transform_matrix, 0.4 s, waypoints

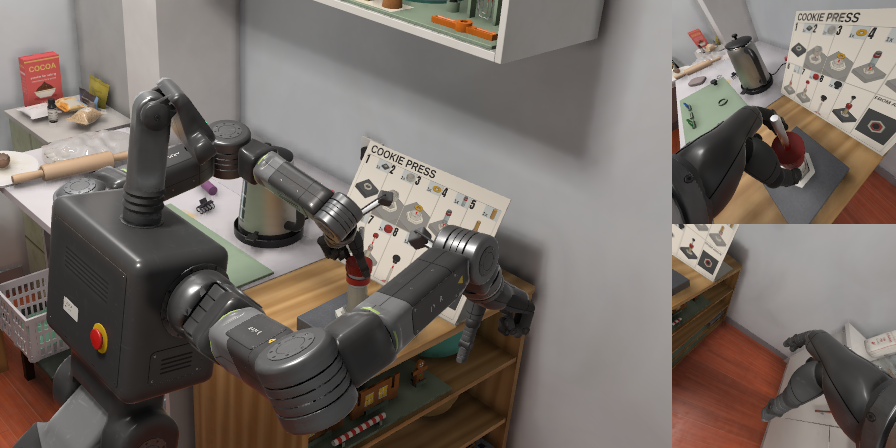R 370 -468 330, 0 0 -100, 100 0 0, 96, tips 15 -12 123, 23 106 124, 6 106 125, -10 40 66, -21 39 60. L 546 15 175, 37 -14 -92, -34 -94 0, 64, tips 15 -7 124, 24 -87 125, 6 -86 125, -10 -40 66, -21 -39 60. Base. Camera -555 -1137 1114, 59 66 -47, 76 -65 4
right matrix: -0.001 1.000 -0.002 0.370 1.000 0.001 0.002 -0.468 0.002 -0.002 -1.000 0.330; gripper: 0.096; thumb: 0.015 -0.012 0.123; index: 0.023 0.106 0.124; middle: 0.006 0.106 0.125; ring: -0.010 0.040 0.066; little: -0.021 0.039 0.060
left matrix: 0.863 -0.340 0.373 0.546 -0.311 -0.940 -0.139 0.015 0.398 0.004 -0.918 0.175; gripper: 0.064; thumb: 0.015 -0.007 0.124; index: 0.024 -0.087 0.125; middle: 0.006 -0.086 0.125; ring: -0.010 -0.040 0.066; little: -0.021 -0.039 0.060
base: 0.000 0.000 0.000

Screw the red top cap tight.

right matrix: -0.001 1.000 -0.002 0.370 1.000 0.001 0.003 -0.468 0.003 -0.002 -1.000 0.330; middle: 0.005 0.106 0.125
left matrix: 0.864 -0.342 0.370 0.546 -0.313 -0.940 -0.139 0.014 0.395 0.004 -0.919 0.175; gripper: 0.050; thumb: 0.015 -0.015 0.124; index: 0.024 -0.079 0.125; middle: 0.006 -0.080 0.125
